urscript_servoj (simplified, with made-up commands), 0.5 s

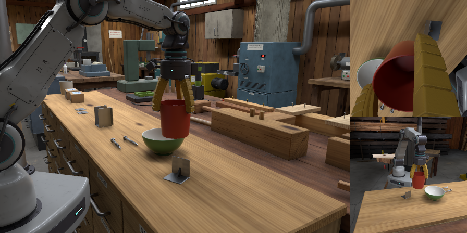R joints -54 32 72 76 54, 340 381 179, 0 0 -100, 0 -100 0, 88. Torso joints 494. Camera 541 -433 366, -23 94 -24, 97 24 0
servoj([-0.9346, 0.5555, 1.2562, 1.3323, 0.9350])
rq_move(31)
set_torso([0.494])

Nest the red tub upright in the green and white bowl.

servoj([-1.1318, 0.7363, 0.9442, 1.4607, 1.1318])
rq_move(61)
